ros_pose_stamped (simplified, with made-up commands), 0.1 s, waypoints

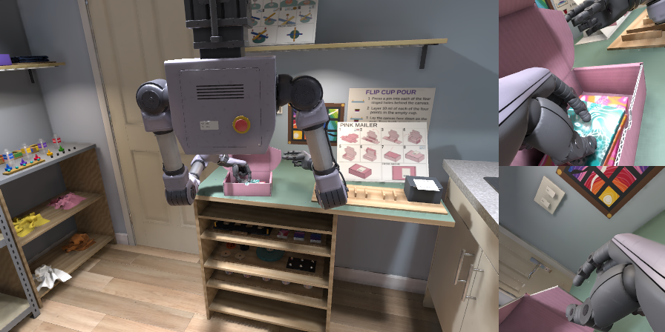R 499 -178 970, 18 98 -3, 98 -18 -3, 13, tips 15 27 125, 22 66 126, 5 43 74, -11 40 66, -27 38 60. L 422 13 873, -8 -30 -95, -66 73 -18, 9, tips 15 -30 124, 22 -63 125, 5 -44 74, -11 -41 66, -27 -37 59. Base. Camera -882 -158 1448, 93 11 -36, 10 -99 -4
right_pose: {position: {x: 0.4991, y: -0.1778, z: 0.9698}, orientation: {x: -0.560, y: -0.449, z: -0.527, w: 0.454}}
right_gripper: {position: 0.0126}
right_thumb: {thumb_x: 0.0151, thumb_y: 0.0272, thumb_z: 0.1247}
right_index: {index_x: 0.0222, index_y: 0.0664, index_z: 0.1256}
right_middle: {middle_x: 0.0050, middle_y: 0.0433, middle_z: 0.0743}
right_ring: {ring_x: -0.0113, ring_y: 0.0401, ring_z: 0.0663}
right_little: {little_x: -0.0270, little_y: 0.0376, little_z: 0.0597}
left_pose: {position: {x: 0.4224, y: 0.0134, z: 0.8727}, orientation: {x: 0.343, y: -0.926, z: 0.129, w: 0.092}}
left_gripper: {position: 0.0086}
left_thumb: {thumb_x: 0.0151, thumb_y: -0.0299, thumb_z: 0.1243}
left_index: {index_x: 0.0219, index_y: -0.0634, index_z: 0.1252}
left_middle: {middle_x: 0.0050, middle_y: -0.0437, middle_z: 0.0744}
left_ring: {ring_x: -0.0113, ring_y: -0.0405, ring_z: 0.0660}
left_little: {little_x: -0.0270, little_y: -0.0372, little_z: 0.0595}
base: {forward: 0.0000, left: 0.0000, turn_left: 0.000}

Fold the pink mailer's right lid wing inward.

right_pose: {position: {x: 0.5048, y: -0.1553, z: 0.9685}, orientation: {x: -0.560, y: -0.450, z: -0.527, w: 0.454}}
right_gripper: {position: 0.0034}
right_thumb: {thumb_x: 0.0151, thumb_y: 0.0340, thumb_z: 0.1247}
right_index: {index_x: 0.0221, index_y: 0.0601, index_z: 0.1256}
right_middle: {middle_x: 0.0050, middle_y: 0.0432, middle_z: 0.0749}
right_ring: {ring_x: -0.0113, ring_y: 0.0401, ring_z: 0.0668}
right_little: {little_x: -0.0270, little_y: 0.0376, little_z: 0.0603}
left_pose: {position: {x: 0.4206, y: 0.0139, z: 0.8651}, orientation: {x: 0.342, y: -0.926, z: 0.128, w: 0.093}}
left_gripper: {position: 0.0200}
left_thumb: {thumb_x: 0.0099, thumb_y: -0.0187, thumb_z: 0.1258}
left_index: {index_x: 0.0218, index_y: -0.0636, index_z: 0.1252}
left_middle: {middle_x: 0.0050, middle_y: -0.0442, middle_z: 0.0741}
left_ring: {ring_x: -0.0113, ring_y: -0.0405, ring_z: 0.0661}
left_little: {little_x: -0.0272, little_y: -0.0372, little_z: 0.0596}
base: {forward: -0.0002, left: 0.0002, turn_left: 0.000}
